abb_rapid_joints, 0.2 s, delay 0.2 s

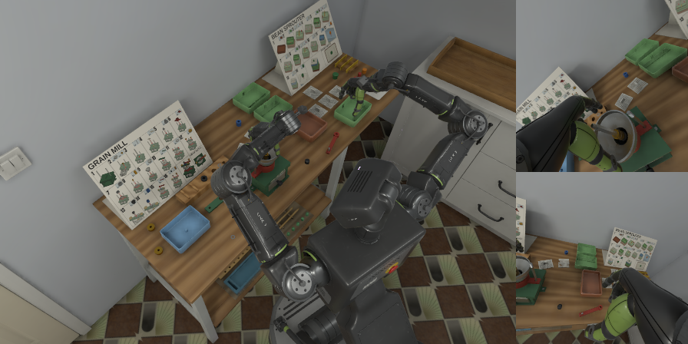R joints 144 71 -108 109 -82 81 -127, 439 -311 320, 4 25 -97, 98 -18 -1, 53, tips 15 0 125, 15 92 125, 7 44 74, -10 40 66, -21 39 60. L joints 121 7 -107 86 86 -81 91, 526 -18 206, -2 3 -100, -97 -24 1, 96, tips 15 12 123, 24 -105 124, 6 -106 126, -10 -41 66, -22 -39 60. Torso joints 337. Base. Camera -218 490 1287, 49 -31 -81, -55 -83 -1
T_ROB_R: MoveAbsJ [143.9,71.0,-108.3,108.8,-82.1,81.4,-126.6], vmax, fine, tool0;
T_ROB_R: g_MoveTo 52.6;
T_ROB_R: Set_thumb [15.2,0.4,124.5];
T_ROB_R: Set_index [15.2,92.4,125.2];
T_ROB_R: Set_middle [6.5,43.6,74.4];
T_ROB_R: Set_ring [-9.7,40.2,65.8];
T_ROB_R: Set_little [-21.2,39.3,59.8];
T_ROB_L: MoveAbsJ [121.3,6.8,-107.4,85.7,85.5,-81.3,90.9], vmax, fine, tool0;
T_ROB_L: g_MoveTo 96.0;
T_ROB_L: Set_thumb [14.9,12.0,123.1];
T_ROB_L: Set_index [23.8,-105.4,124.1];
T_ROB_L: Set_middle [6.0,-105.7,125.8];
T_ROB_L: Set_ring [-9.6,-40.6,65.6];
T_ROB_L: Set_little [-21.6,-38.9,59.6];
Set_torso [336.6];
Set_base [0.0,0.0,0.0];

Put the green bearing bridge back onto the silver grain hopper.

T_ROB_R: MoveAbsJ [143.9,71.0,-108.3,108.9,-82.1,81.4,-126.5], vmax, fine, tool0;
T_ROB_R: g_MoveTo 52.7;
T_ROB_R: Set_thumb [15.1,-0.3,124.5];
T_ROB_R: Set_index [15.2,92.3,125.2];
T_ROB_R: Set_middle [6.6,43.6,75.1];
T_ROB_R: Set_ring [-9.7,40.3,65.7];
T_ROB_R: Set_little [-21.1,39.3,59.8];
T_ROB_L: MoveAbsJ [124.8,14.5,-105.9,88.4,87.4,-82.5,84.8], vmax, fine, tool0;
T_ROB_L: g_MoveTo 68.0;
T_ROB_L: Set_thumb [14.8,-6.4,124.6];
T_ROB_L: Set_index [23.7,-83.4,125.6];
T_ROB_L: Set_middle [6.0,-88.2,125.3];
T_ROB_L: Set_little [-20.6,-39.0,59.5];
Set_base [0.1,-0.1,0.0];
